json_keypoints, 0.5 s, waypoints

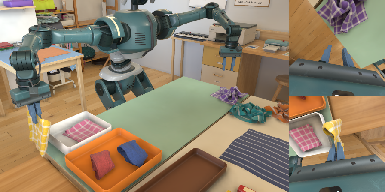R 257 -710 140, 0 0 -100, -1 -100 0, 4. L 468 295 119, -1 0 -100, -77 -63 1, 35. Base. Camera 1028 -982 565, -62 66 -42, 73 69 -1
{"right": {"points": [256.3, -709.3, 260.5, 256.8, -697.9, 140.4, 256.5, -721.7, 140.5]}, "left": {"points": [468.8, 295.2, 239.0, 446.8, 277.3, 119.2, 489.1, 311.9, 118.8]}, "base": [0.0, 0.0, 0.000]}

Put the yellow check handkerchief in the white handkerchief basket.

{"right": {"points": [258.0, -561.5, 182.7, 257.7, -570.4, 62.6, 257.6, -590.1, 65.8]}, "base": [0.1, -0.1, 0.000]}
